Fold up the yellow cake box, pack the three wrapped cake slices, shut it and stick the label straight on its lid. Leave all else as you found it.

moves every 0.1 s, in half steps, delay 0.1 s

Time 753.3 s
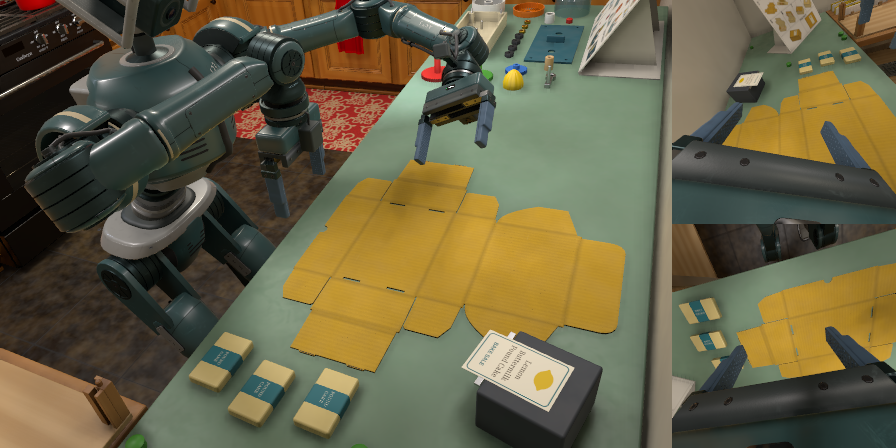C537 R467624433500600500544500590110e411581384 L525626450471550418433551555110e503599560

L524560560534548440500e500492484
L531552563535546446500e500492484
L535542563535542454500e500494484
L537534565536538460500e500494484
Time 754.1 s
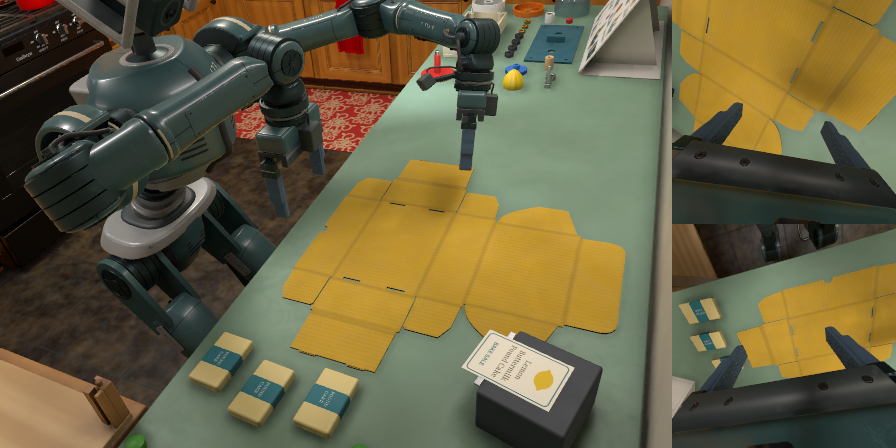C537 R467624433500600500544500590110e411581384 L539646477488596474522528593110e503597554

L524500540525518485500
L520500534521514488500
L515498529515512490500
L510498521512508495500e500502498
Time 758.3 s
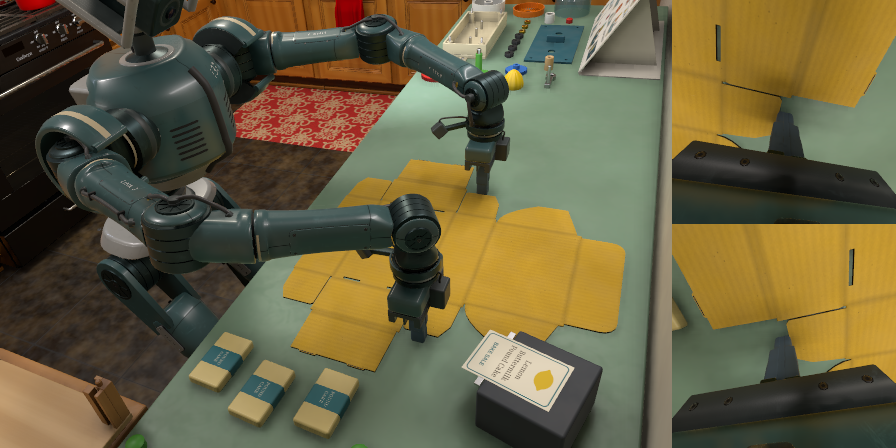C537 R507669395500600499543501590000e431608392 L548670485500600501542499591000e504607545

R508458517 L490456481
R513456525 L487456473
R513462527 L487462473
R503486508508498497500 L497486494492502503500
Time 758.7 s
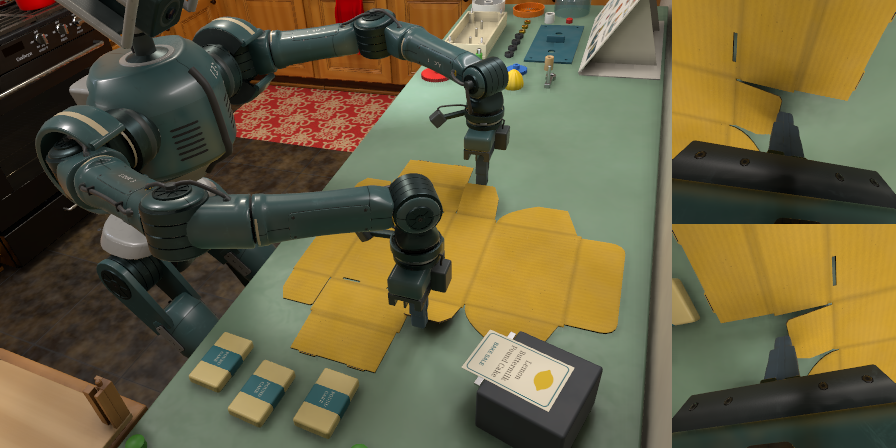C537 R507661396500600499543501590000e432603393 L547662483500600501542499591000e504604543

R490516481514498495500 L510516521488502505500
R487544471513500493500 L515542529487500507500
R490554479513500493500 L508554519486500505500
R500540500512500495500 L500540500488500505500
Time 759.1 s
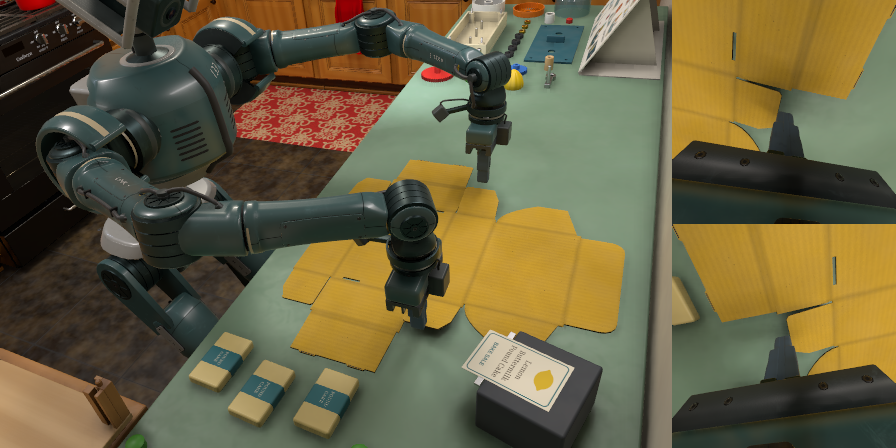C537 R507662395502600505542495590000e429605390 L548663485498600496543505590000e504606548

R510512517510500495500 L492514483490500505500
R510486521512500495500 L490486479488500505500
R508472517514500495500 L492470483486500505500
R508466521515500492500 L490466479485500508500
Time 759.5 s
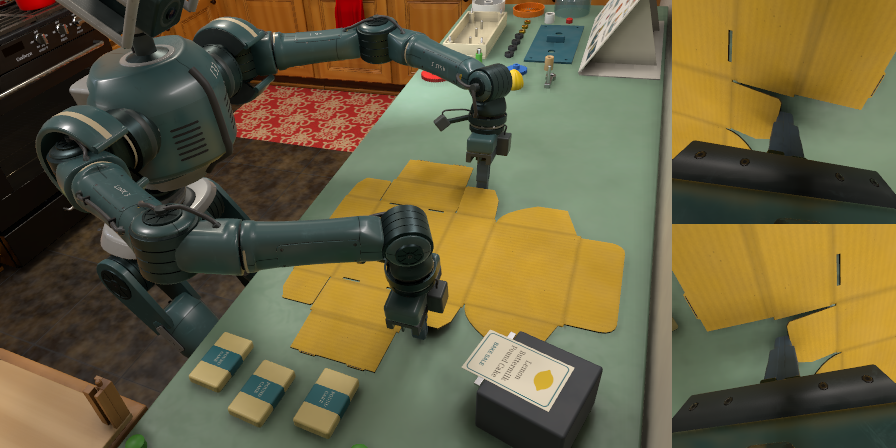C537 R507667396507599514542484589000e428608389 L547668484493599486542515589000e505609550

R511470525513500493500 L489468475487500507500
R513474529 L487472471490500503500
R516476535 L485476467
R518478540 L480482462
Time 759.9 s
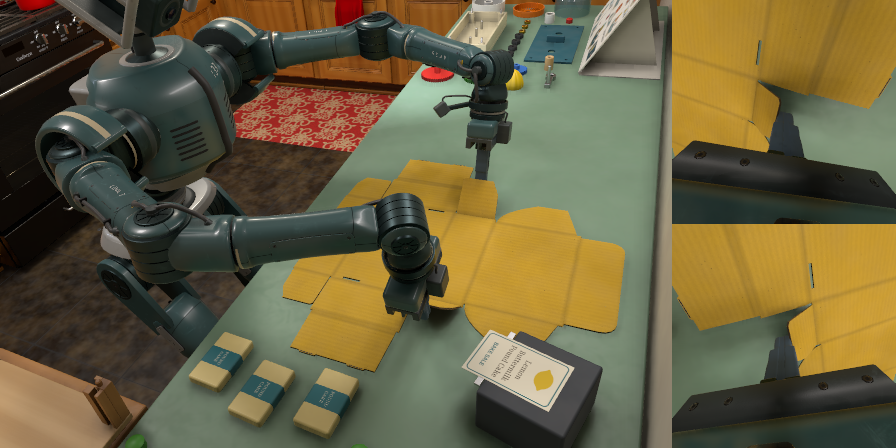C537 R509660400511597523541475587000e427607388 L545661479489597477541525588000e505608550

R521482544502500500500 L477482454
R523492550 L477490450
R523502550 L477502452
R523514548 L477514452e496496464
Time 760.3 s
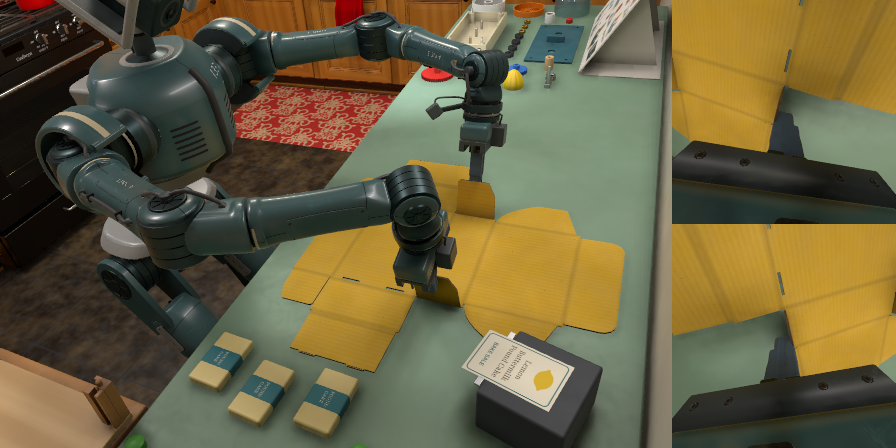C537 R514657410511597524541474587000e432605393 L541658470490597477541526587000e504606544

R523524544 L477524454e496504464
R520534538 L482532460e497514468
R515538529 L487538471500500502500
R507536513 L495536486
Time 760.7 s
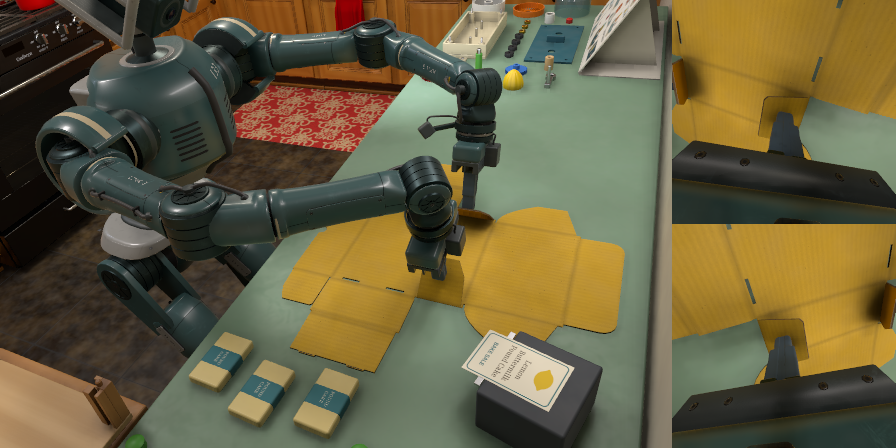C537 R518661420511597524541474587000e437607398 L536662460489597477541525588000e503608537

R500532500 L500532500
R497518494 L503520506
R497504494 L503504506
R492484485498500500500 L508486515502500498500
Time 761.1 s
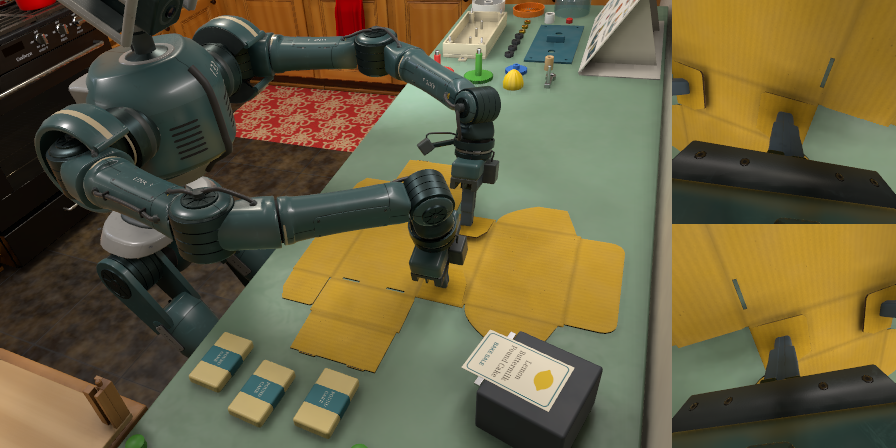C537 R519667421511596524541474587000e438610399 L535668458489597476541526587000e503611535

R487466471494500503500 L515466529506500497500
R480460460490500505500 L520460540510500495500
R477468452485500508500 L523468550515500492500
R474480444481500510500 L526480556521500492500
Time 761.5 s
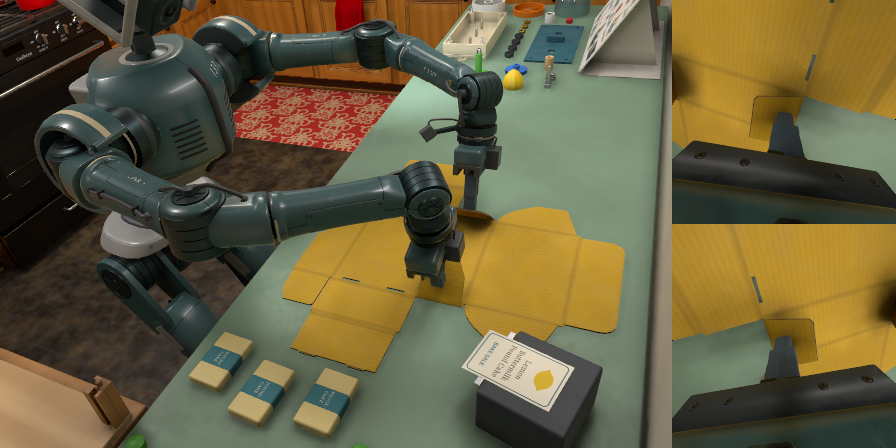C537 R516661415510598520542478588000e436607397 L538662464491598480542522588000e504607538

R466488445479500510500 L522488560521500490500
R438496466483500510500 L489494568517500492500
R411498493489500507500 L449496574512500495500
R396498507490500505500e424480442 L432498576510500495500
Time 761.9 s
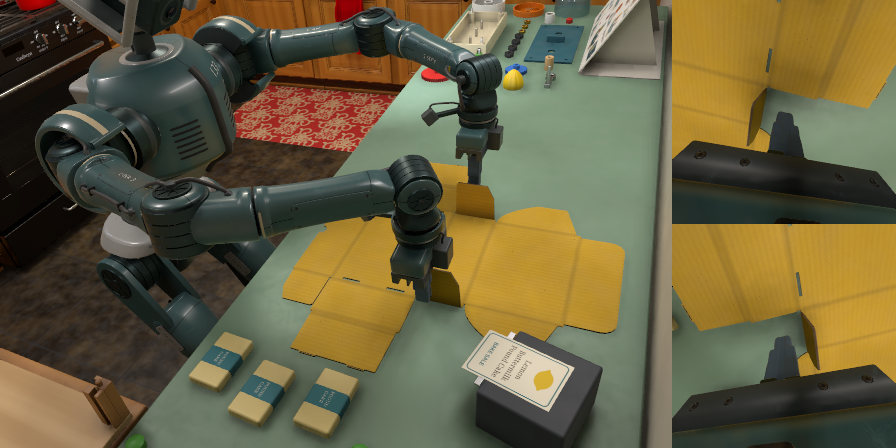C537 R510659405503600507543492590000e431602392 L542660475497600493542507590000e504603545

R397500513492500503500e425480452 L427500572508500497500e493484587
R399506519 L425506568506500499500e488488580
R400510523500500502500 L420510563e486496576
R402514526 L418512559e483502570
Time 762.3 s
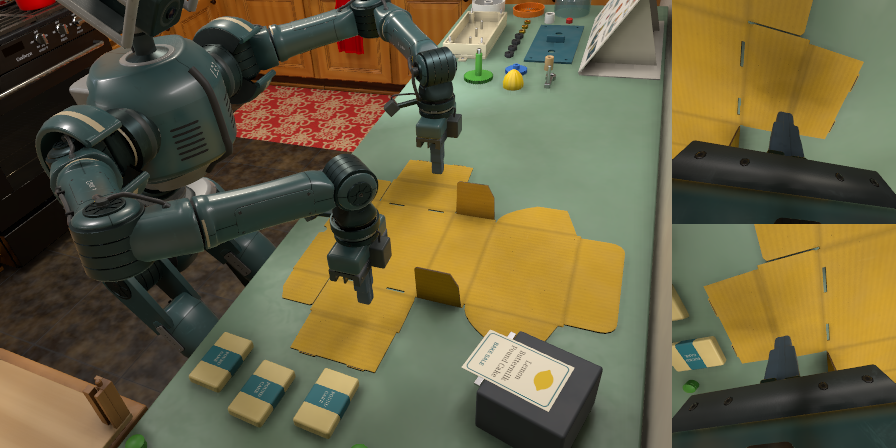C537 R485659407501600499543500590000e414599380 L525660494501600500543499590000e503600565

R403514530 L418514559e479504571
R401514531502500502500 L418516559e477506567
R408516526 L423516554
R443528516 L451528533
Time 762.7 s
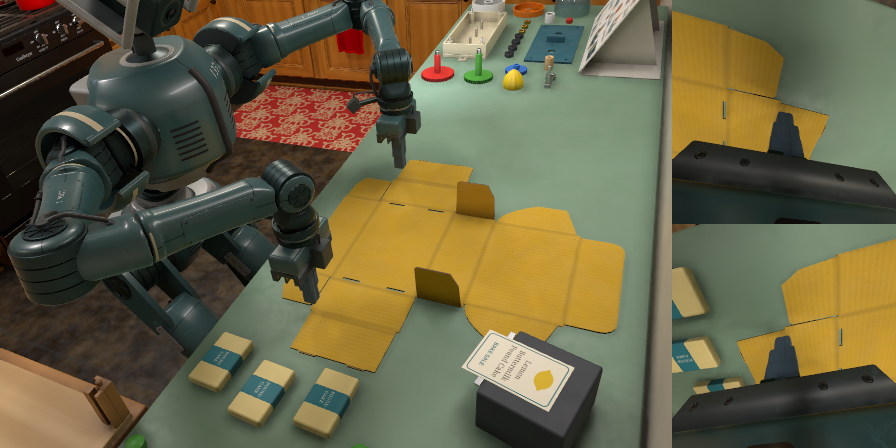C537 R463662413501600499543500590000e399600374 L507663507501600500543499590000e498600581

R481540508 L483540512
R500536502 L500536500
R502522500 L502522500
R500510500 L500512500
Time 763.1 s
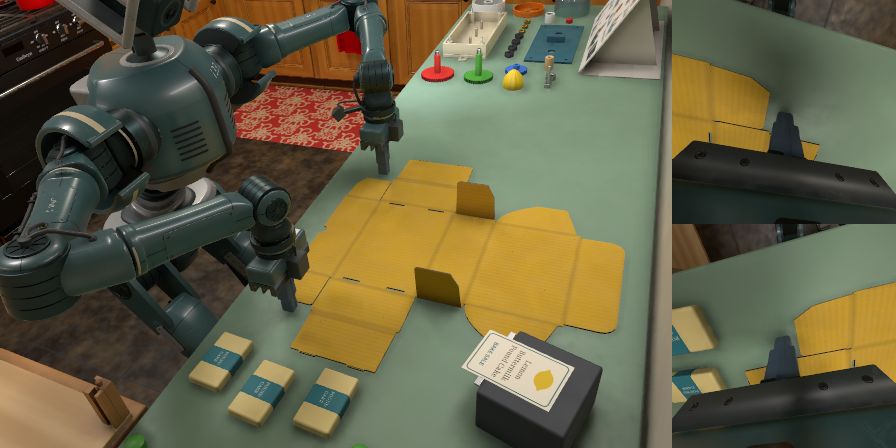C537 R456669415500600500543500590000e394603372 L501669511500600500543499590000e497604585

R500508500
L500508500
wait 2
R504506504 L493506489
R509506509500498500500 L486506479
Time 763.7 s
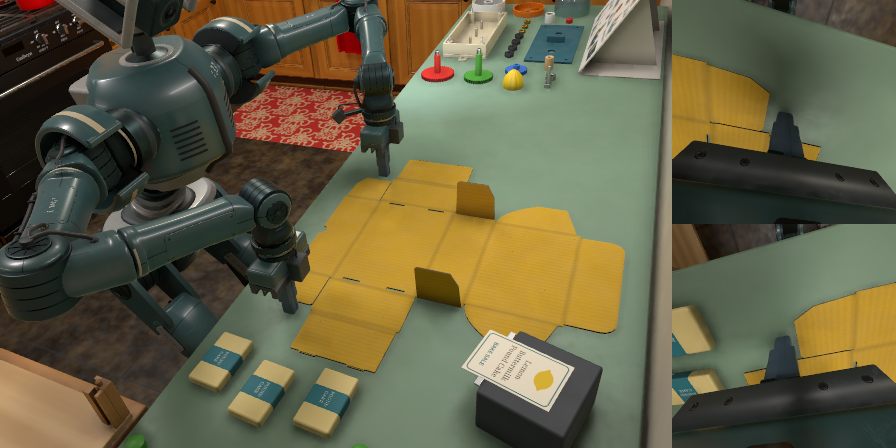C537 R456669415500600500543500590000e394603372 L501670511501600500543500590000e497604585

R514504515502498500500 L485506475
R512504517 L490506479
L492506485
L495504490
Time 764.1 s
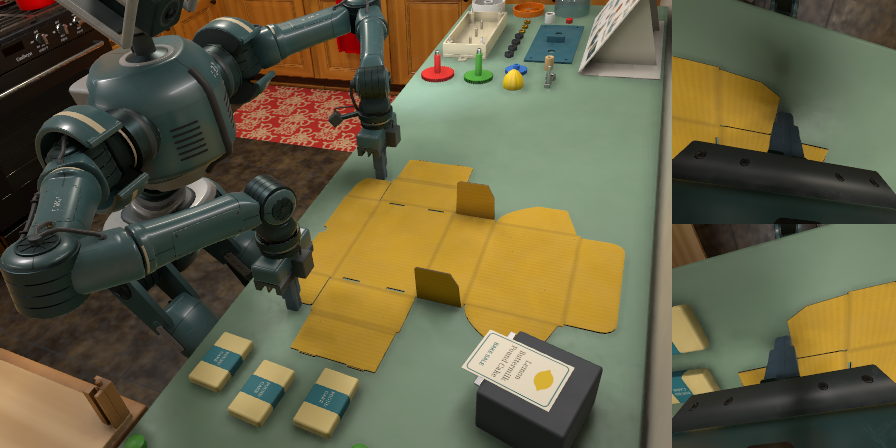C537 R458669417500600499542501591000e397603373 L499670508501600501542499591000e498604581

R503494506 L495496490
R505484506 L495484490
R507468511 L495468486
R508458517 L492458483
